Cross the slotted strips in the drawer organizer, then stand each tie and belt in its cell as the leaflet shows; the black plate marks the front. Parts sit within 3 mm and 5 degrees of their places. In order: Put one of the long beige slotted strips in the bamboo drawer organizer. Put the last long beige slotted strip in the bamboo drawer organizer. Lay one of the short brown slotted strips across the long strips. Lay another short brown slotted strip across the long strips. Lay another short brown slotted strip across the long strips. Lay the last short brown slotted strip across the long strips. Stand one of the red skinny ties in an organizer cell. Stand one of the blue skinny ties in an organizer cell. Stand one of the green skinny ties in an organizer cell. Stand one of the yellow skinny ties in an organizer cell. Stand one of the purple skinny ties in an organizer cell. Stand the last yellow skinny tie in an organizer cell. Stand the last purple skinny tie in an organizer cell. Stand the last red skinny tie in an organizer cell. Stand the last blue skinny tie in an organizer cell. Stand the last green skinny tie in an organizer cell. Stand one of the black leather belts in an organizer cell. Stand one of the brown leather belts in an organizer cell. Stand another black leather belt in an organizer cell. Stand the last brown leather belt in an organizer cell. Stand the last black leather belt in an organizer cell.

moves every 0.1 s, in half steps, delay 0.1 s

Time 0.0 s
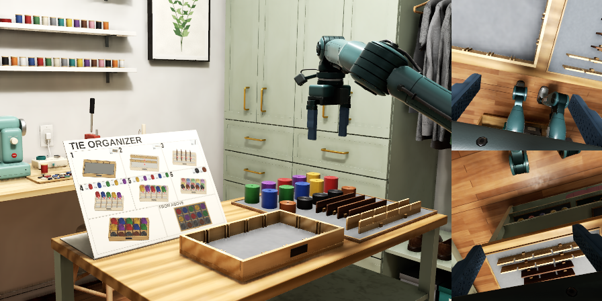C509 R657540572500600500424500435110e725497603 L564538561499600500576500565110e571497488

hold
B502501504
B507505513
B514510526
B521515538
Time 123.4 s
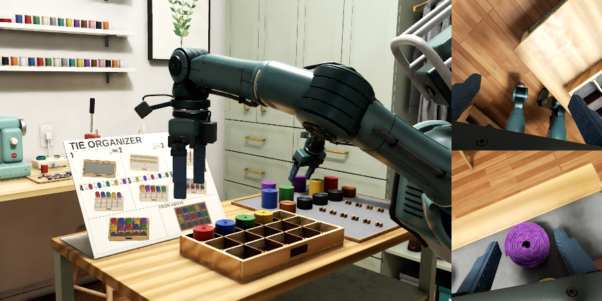C509 R567597700473586543585500553068e633549621 L484551469499600500521500598110e535509415

R500500500500500500479
hold
hold
hold
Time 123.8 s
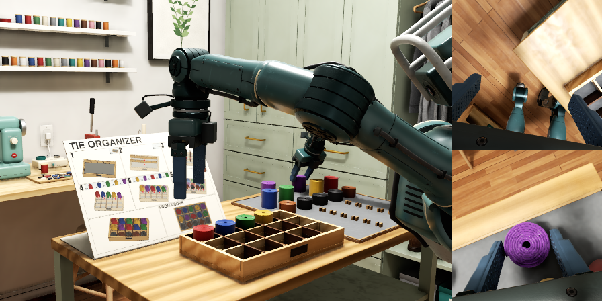C509 R567597700473586543585500553053e633549621 L484551469499600500521500598110e535509415

hold
hold
R500476500500500500495
R500450498
R497424486500498500500
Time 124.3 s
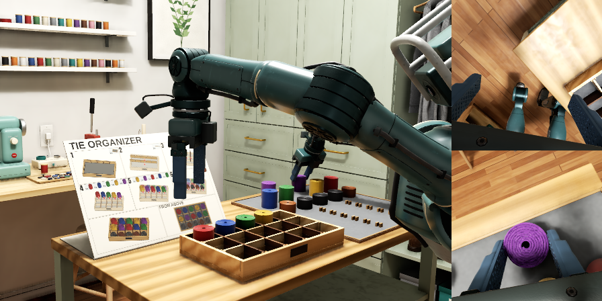C509 R567596700473586543585500553051e633549621 L484551469499600500521500598110e535509415

R491414471500492500500
R484434439500484500500
R475466410500476500500
R471490392498470500500e555488490
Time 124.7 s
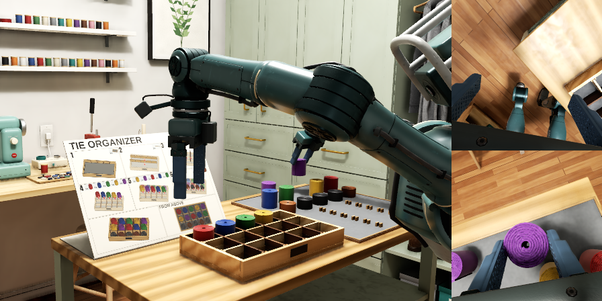C509 R565580693471586541581500558050e636547621 L484551469499600500521500598110e535509415

R469500387498468500500
R469502387498468500500
R469504387498468500500
R469504387498466500500
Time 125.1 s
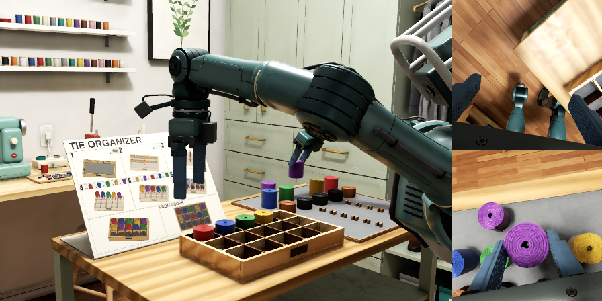C509 R559578669462586534566499575050e647544618 L484551469499600500521500598110e535509415

R469502387498466500500
R469502387498468500500
R469502387498468500500
R469502387498466500500e494506503
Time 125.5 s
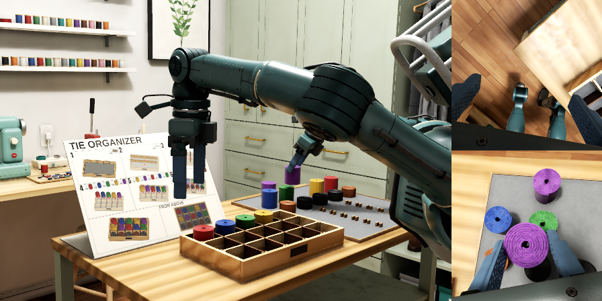C509 R553578644455586523546500589050e650542617 L484551469499600500521500598110e535509415

R471502386498466500500e484510506
R471500386500468500500
R471500386500468500500
R471502386498468500500
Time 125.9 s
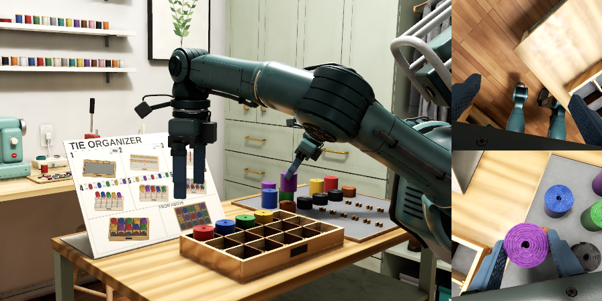C509 R546578620451586512523500597050e648544618 L484551469499600500521500598110e535509415

R471500388498470500500
R473500392500470500500
R476506402500472500500
R483522433498482500500
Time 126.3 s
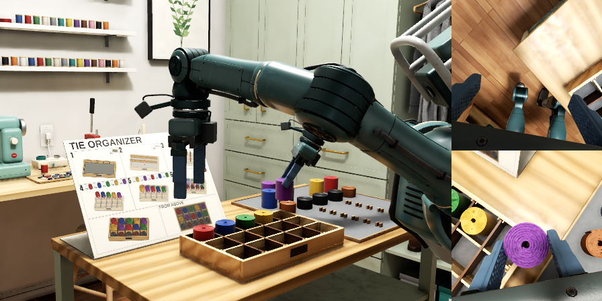C509 R541578595450586500500500600050e638547621 L484551469499600500521500598110e535509415

R491536469498492500500
R497532490
R500520498
hold
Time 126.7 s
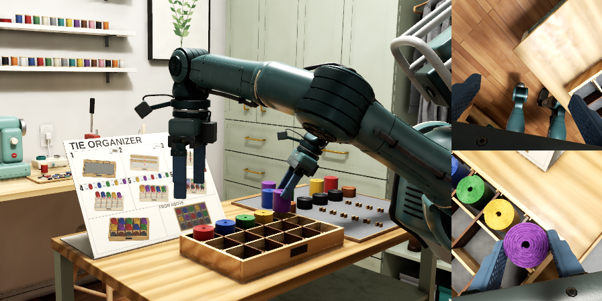C509 R539584586450586495491501600050e633548621 L484551469499600500521500598110e535509415

hold
R500500500
hold
R500502500
R500516500
R498530502502498500500
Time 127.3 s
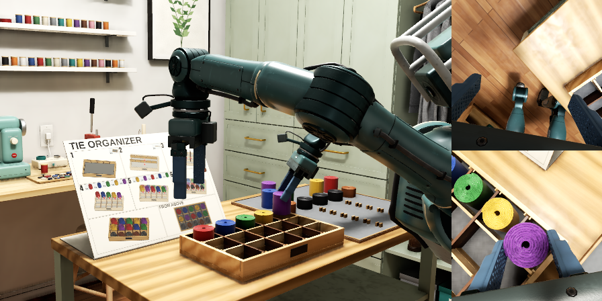C509 R539585586450586495491501600050e633548621 L484551469499600500521500598110e535509415

R498540502
R500542500500500500500
R500534500
R500522502
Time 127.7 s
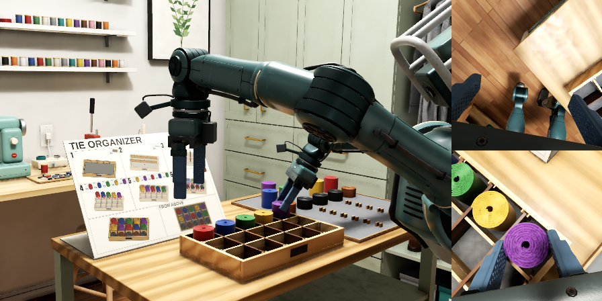C509 R538593586450587495491500600050e634549621 L484551469499600500521500598110e535509415

hold
R500502500
hold
hold
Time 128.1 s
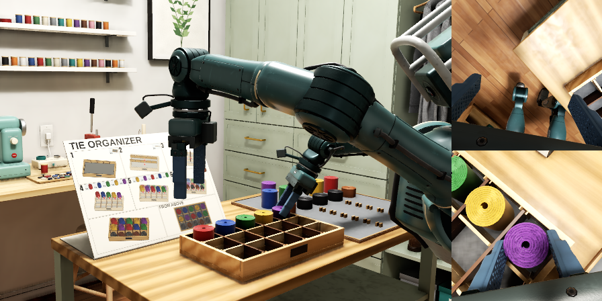C509 R538596586450586495491501600050e634549621 L484551469499600500521500598110e535509415

R500502500500500500510
hold
hold
hold
R500488500
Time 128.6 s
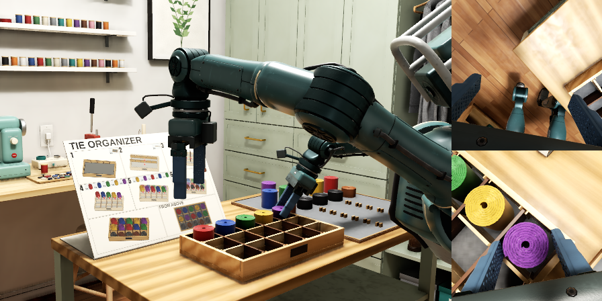C509 R538596586450586495491501600060e634549621 L484551469499600500521500598110e535509415

R500468500
R508454515500502498500
R521452546500508498500
R531464573500512498500
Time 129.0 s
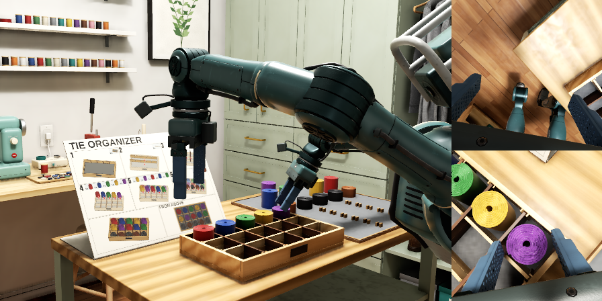C509 R539590587450587495491501600060e635548621 L484551469499600500521500598110e535509415

R539482591500516498500
R544494598500516498500e562482482
R544498600500518496500
R544498600500518498507
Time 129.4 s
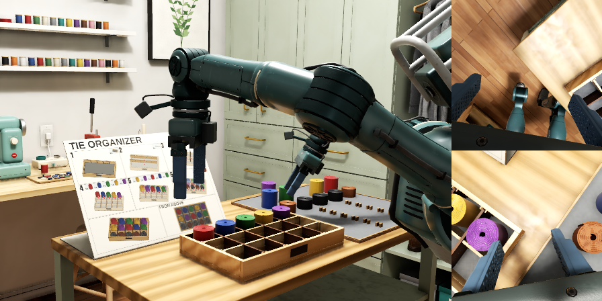C509 R547585606451587500502501600060e648543618 L484551469499600500521500598110e535509415

R544500600500516496500
R544498600500516496500
R544500600500518498500
R546500600500518498500
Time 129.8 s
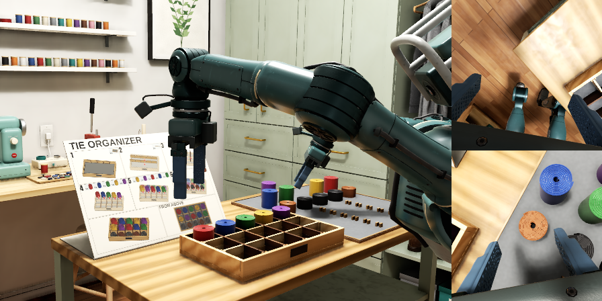C509 R556585628454588506515501599067e656541614 L484551469499600500521500598110e535509415

R544498600500518498500e510500495
R544498600500518496500e502506500
R544498598502518496500e496506502
R544498598502518496500
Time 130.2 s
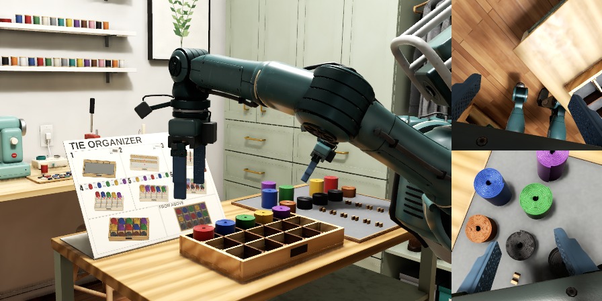C509 R565585650456589511528501596067e659540613 L484551469499600500521500598110e535509415

R544498598500516498500
R544498598500516498500
R542498598500518498500
R534504581500514498500
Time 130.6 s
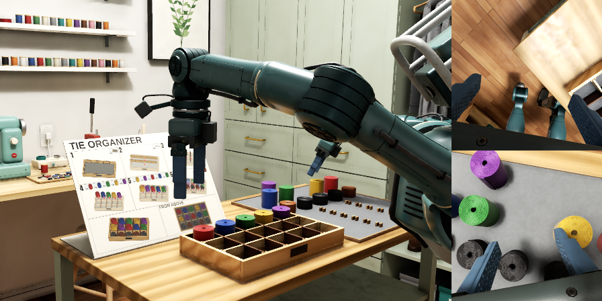C509 R575584671460590516540501592067e655541615 L484551469499600500521500598110e535509415

R523520550502510498500
R511524525
R503520510
R500512500
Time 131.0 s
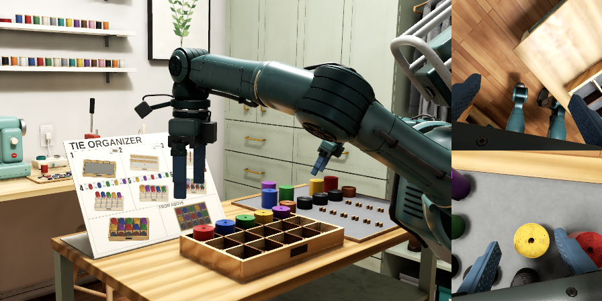C509 R580587684462591520547500588067e651542617 L484551469499600500521500598110e535509415

R500506498
hold
R500500500
hold
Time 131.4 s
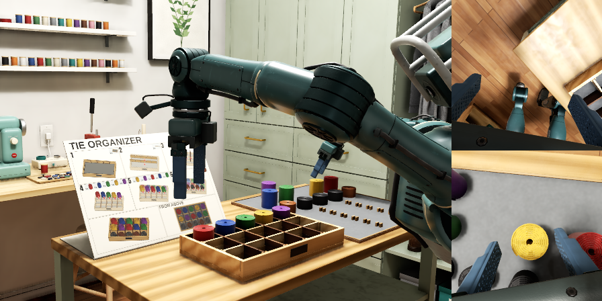C509 R580589684462590520547500588067e651542617 L484551469499600500521500598110e535509415

R500506502
R500516502
R500524502
R500526502
R500526500
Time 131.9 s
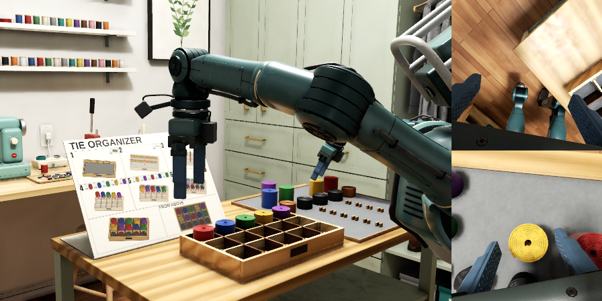C509 R580592684462590520547500588067e651542617 L484551469499600500521500598110e535509415

R498524500
R500516500
R500506500
hold
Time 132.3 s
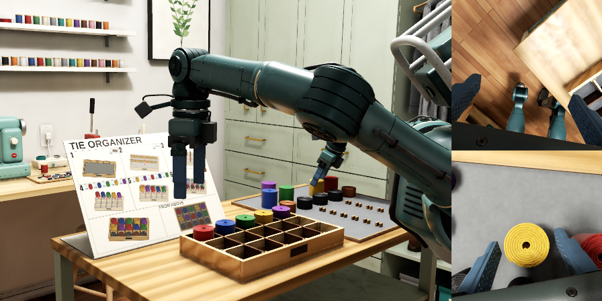C509 R580597685462591520547500588067e651543617 L484551469499600500521500598110e535509415

R500500500500500500479
hold
hold
hold
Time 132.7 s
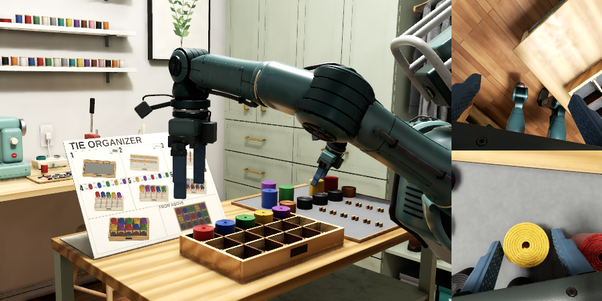C509 R580597685462591520547500588057e651543617 L484551469499600500521500598110e535509415

hold
hold
R500500500500500500496
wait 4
R500478500
R498454498
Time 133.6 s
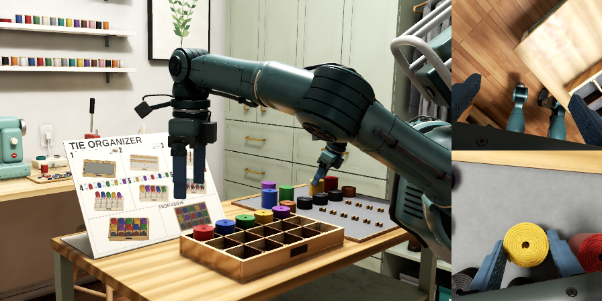C509 R580597684462591520547500588050e651543617 L484551469499600500521500598110e535509415

R495428488e504506500
R487416475500498500500e502504500
R473434448500496500500
R458464424500494500500
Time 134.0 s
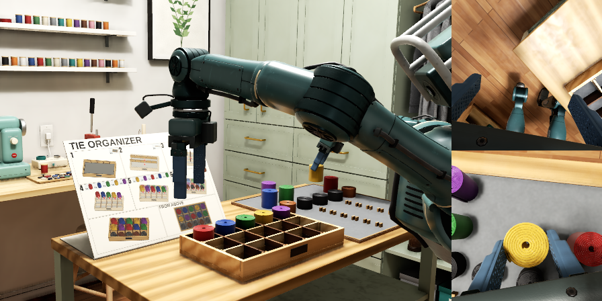C509 R578581681462590520546500589050e651543617 L484551469499600500521500598110e535509415

R451484410500492500500
R450496406498492500500
R448502405498492500500
R448500405498492500500
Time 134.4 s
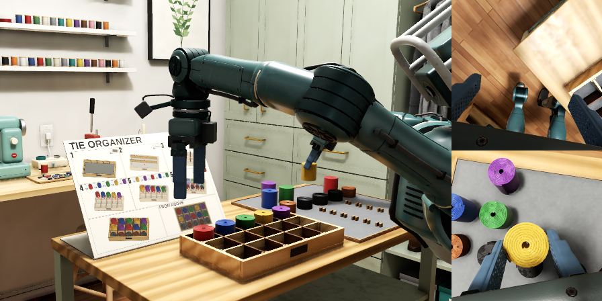C509 R568578661461591518541500591050e654541615 L484551469499600500521500598110e535509415

R448500405500492500500
R448500405500492500500e479512510
R448500405498492500500
R448500407498492500500
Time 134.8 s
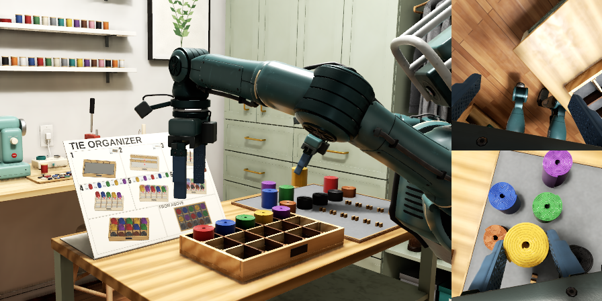C509 R557578640461591515536500593050e652542616 L484551469499600500521500598110e535509415

R448502407500492500500
R448500405500492500500
R448500405498492500500
R448500405498492500500
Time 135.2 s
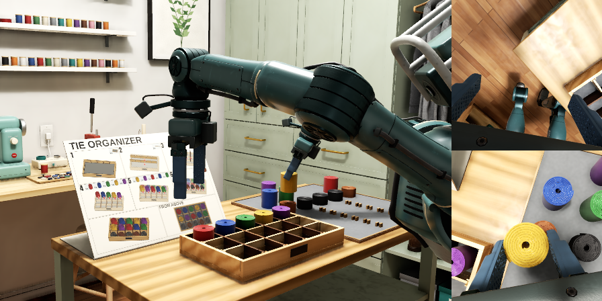C509 R546578619460591513530500595050e643544619 L484551469499600500521500598110e535509415

R448500405500492500500
R448500405500492500500
R448500407500492502500
R448500405500492500500e405518497
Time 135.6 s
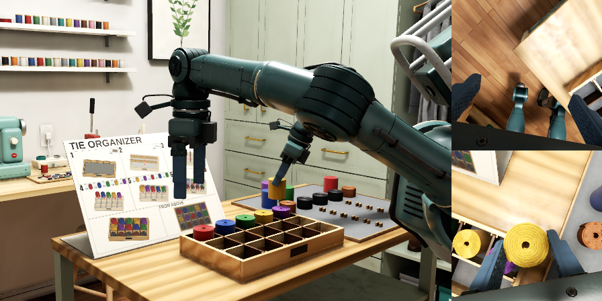C509 R535578598459591510525500597050e626550622 L484551469499600500521500598110e535509415

R450500404500492500500
R448498405500492500500
R448500405498492500500
R448500405498492500500
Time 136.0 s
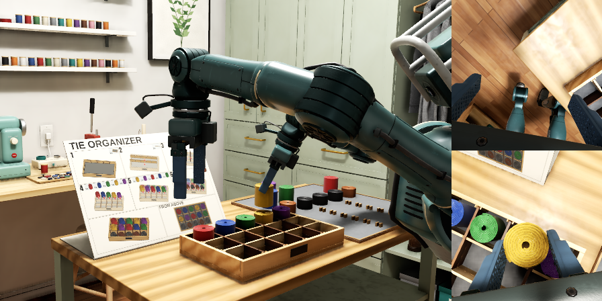C509 R524578577459591508519500598050e605554619 L484551469499600500521500598110e535509415

R450500406500492502500
R450500404500492502500
R450500404500492500500
R448500405500492500500
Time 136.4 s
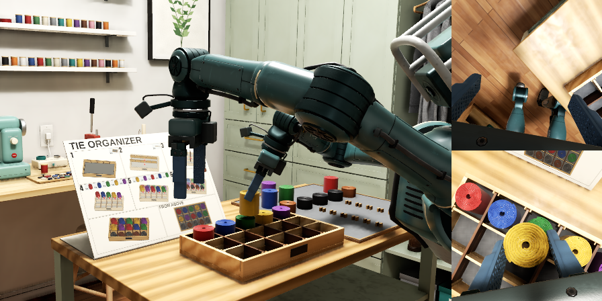C509 R514578556458591505513500599050e583556610 L484551469499600500521500598110e535509415

R448500407500492500500
R450500406500492500500
R453502410498492502500
R458508420498494502500
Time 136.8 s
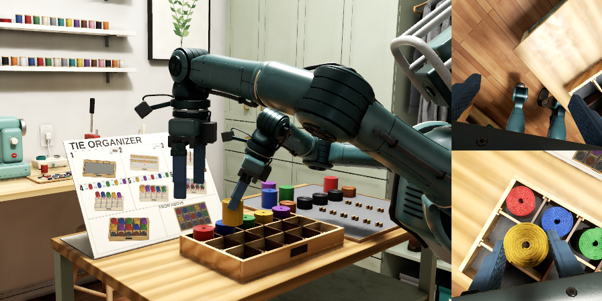C509 R503578536458591503508500600050e566555596 L484551469499600500521500598110e535509415

R473524448500496502500
R488534477
R497530494
R500518500
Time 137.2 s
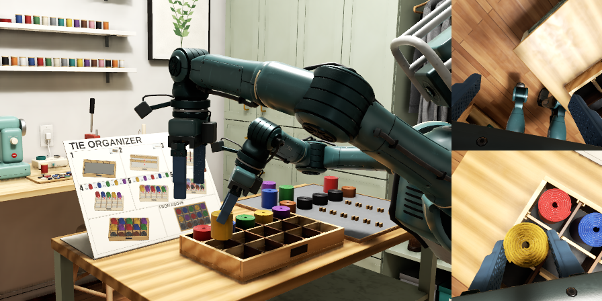C509 R498584526458591502505500600050e559556586 L484551469499600500521500598110e535509415

R500508502
hold
hold
hold
R502514500500500498500
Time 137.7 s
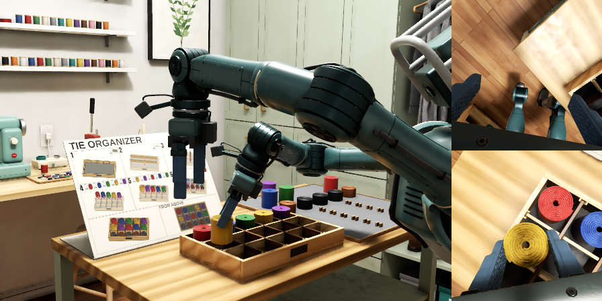C509 R498586526457590502505500600050e559558587 L484551469499600500521500598110e535509415

R504532500
R502542500500498500500
R500542500
R500534500500500500500
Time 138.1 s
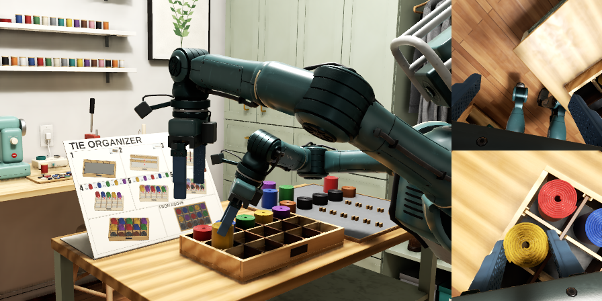C509 R499590526458591502505501600050e560561587 L484551469499600500521500598110e535509415

R500522500
R500510500
hold
hold
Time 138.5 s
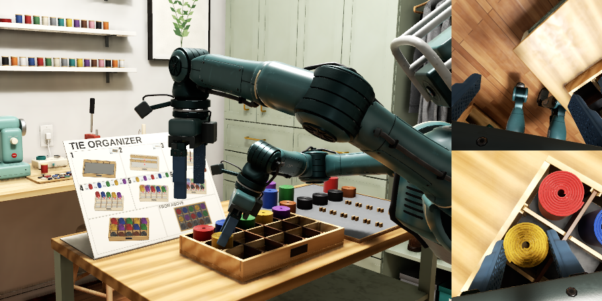C509 R499596526458591501505501600050e561563588 L484551469499600500521500598110e535509415

R500502500500500500510
hold
R500502500
hold
R500488500
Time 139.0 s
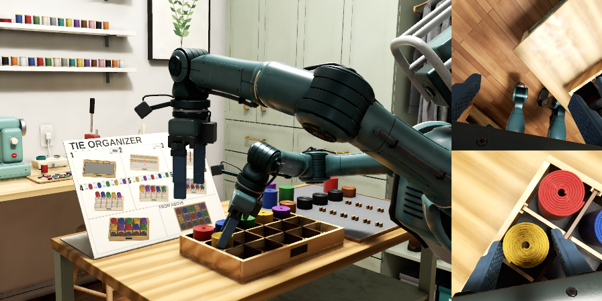C509 R499596526458591501505501600060e561563588 L484551469499600500521500598110e535509415

R500468500
R504454518500502500500
R513454549500504500500
R522466578500506500500
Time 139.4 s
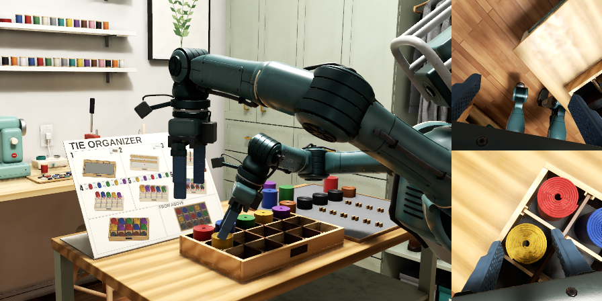C509 R499591527458591502505500600060e561561588 L484551469499600500521500598110e535509415

R527484594500508498500
R528496600500510500500e563492564
R526498604500510500500
R528498604500508500508
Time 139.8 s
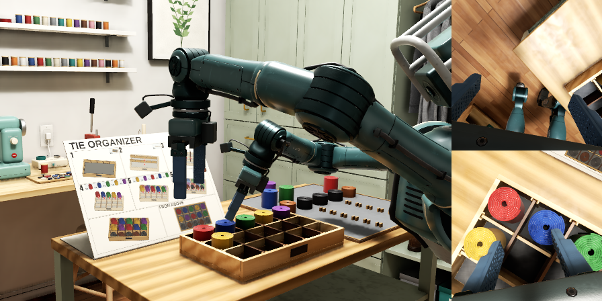C509 R504586547458591504511501599060e572558601 L484551469499600500521500598110e535509415

R528500602500508500500
R528500602500508500500
R528498604500510498500
R528498604502510498500
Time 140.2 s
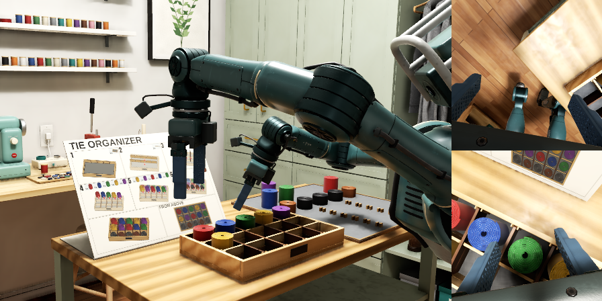C509 R510586569458590506517501599068e588558613 L484551469499600500521500598110e535509415

R526498602502510500500
R528498602500510500500
R528498604500508500500
R528498604500508500500
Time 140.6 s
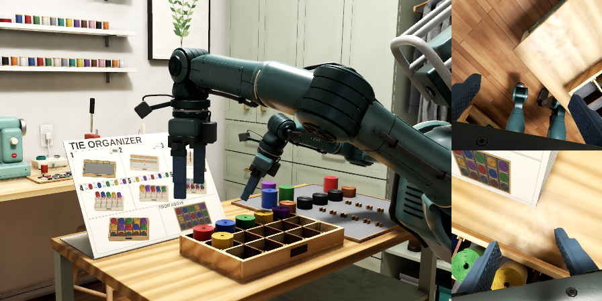C509 R515585592459591510524501597068e603556619 L484551469499600500521500598110e535509415

R528498602500510500500
R528498602500510500500
R528498602500508500500
R528498604502508500500
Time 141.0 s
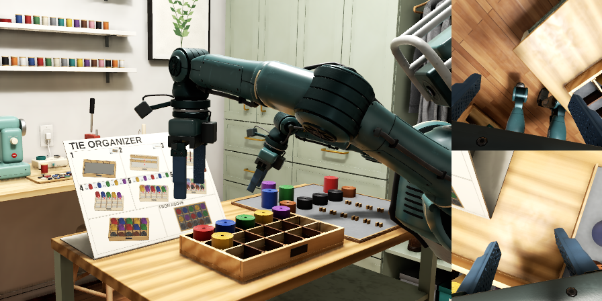C509 R521585614460591512531501595068e615554621 L484551469499600500521500598110e535509415

R528500602502510500500
R528498602500510500500
R528498602500510500500
R528498602500510500500
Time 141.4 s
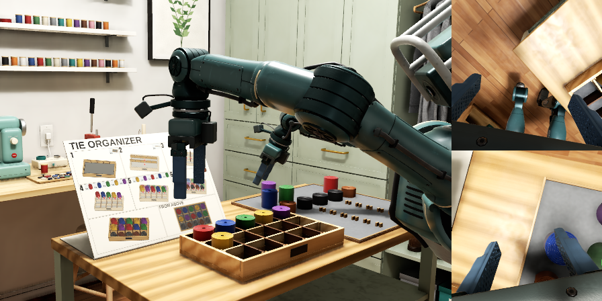C509 R527585637461591515537501593068e622552622 L484551469499600500521500598110e535509415

R528498602500508500500
R528498602502508500500
R528498600502510500500
R522506580502508500500
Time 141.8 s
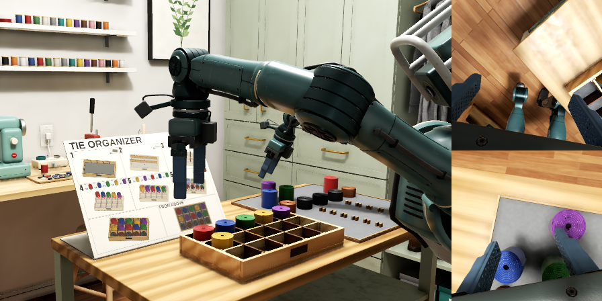C509 R533584659462591517543501590068e622552622 L484551469499600500521500598110e535509415

R513520551e492496501
R507524525500502500500
R503518508
R500514500
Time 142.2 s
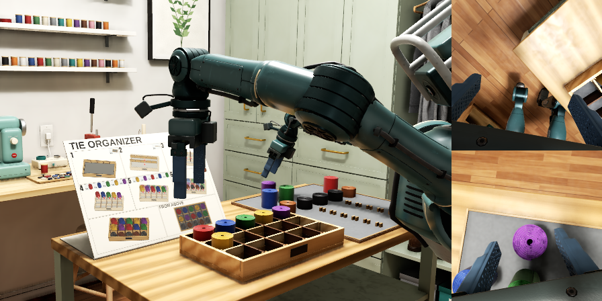C509 R536587672463591519546501589068e620551622 L484551469499600500521500598110e535509415

hold
hold
hold
R500510500
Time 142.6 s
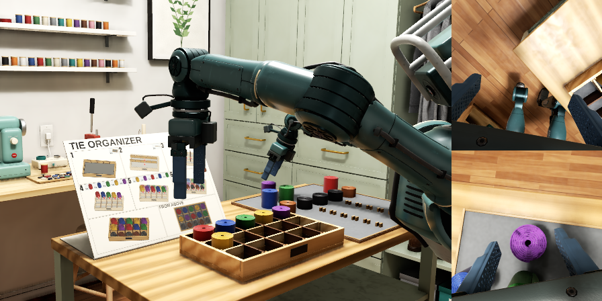C509 R536589672463591519546500589068e620552622 L484551469499600500521500598110e535509415

R500522500502500502500
R500528500
R500528500
R498526500
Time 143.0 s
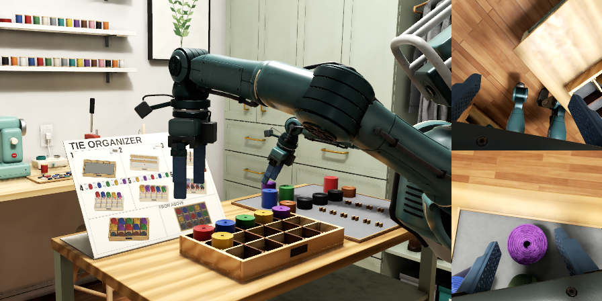C509 R536594672462590520547500589068e621552622 L484551469499600500521500598110e535509415

R498520500
R500512498
hold
hold
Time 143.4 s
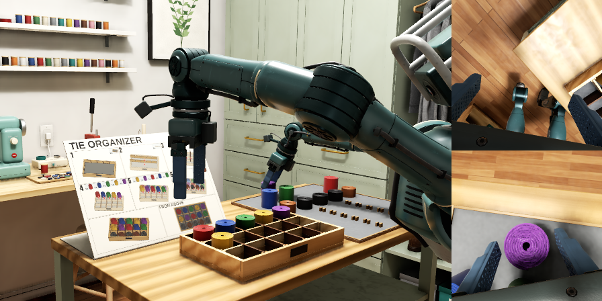C509 R536598672462590520547500588068e622553622 L484551469499600500521500598110e535509415

R500498500500500500478
hold
hold
hold
hold
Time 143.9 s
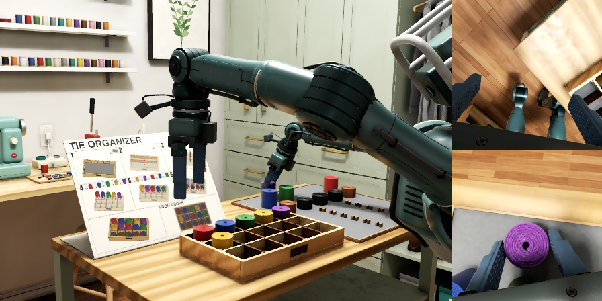C509 R536597672462590520547500588051e622553622 L484551469499600500521500598110e535509415

hold
R498500500500500500495
hold
R500500500
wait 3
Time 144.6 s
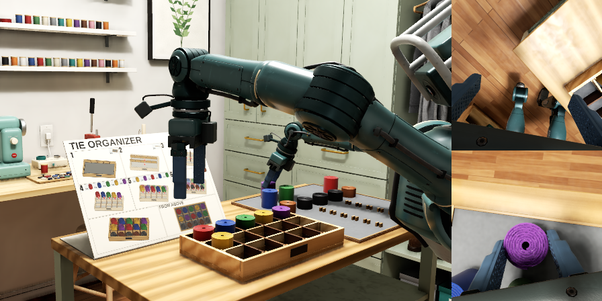C509 R536597672462590520547500588050e622553622 L484551469499600500521500598110e535509415

hold
R500478500
R500452498
R497426488
R493414471500498500500
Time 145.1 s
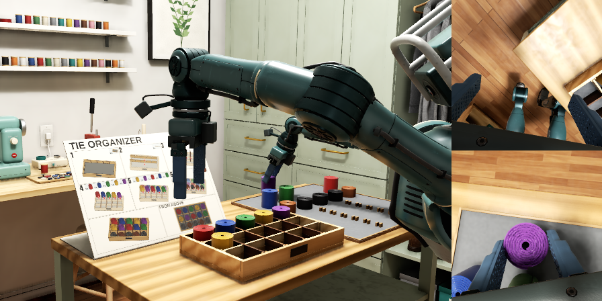C509 R536590671462590520547500588050e621552622 L484551469499600500521500598110e535509415

R488432439500494500500
R483464411500492500500
R480488398500490500500
R477498392498490500500
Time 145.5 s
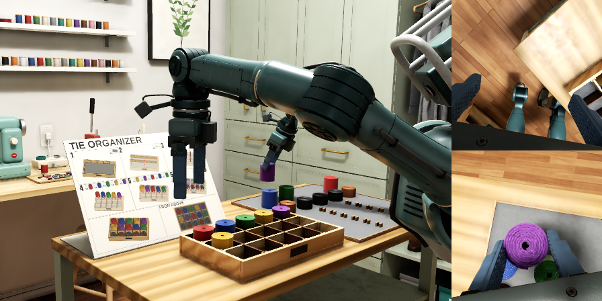C509 R533578656461590519543499590050e623550622 L484551469499600500521500598110e535509415

R477502390498490498500
R477502390498488498500
R477502390498488500500
R477500390498490500500
